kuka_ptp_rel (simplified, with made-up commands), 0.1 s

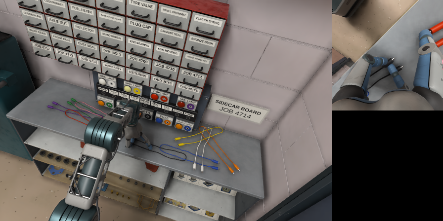R joints 2 -7 47 75 1 57 -2, 704 28 720, 0 -1 -100, 100 10 0, 7, tips 0 -13 156, 106 0 151, 0 13 156, -106 0 151. Torso joints 440. Base. Camera 87 -231 1644, 70 12 -70, 31 -94 14

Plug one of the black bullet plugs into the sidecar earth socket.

PTP_REL {A1 -0.40, A2 0.32, A3 -1.23, A4 0.94, A5 0.02, A6 0.20, A7 2.90}
GRIP(0.0)
SET_index({index_x -3.0, index_y 0.0, index_z 1.3})
SET_ring({ring_x 3.0, ring_y 0.0, ring_z 1.3})
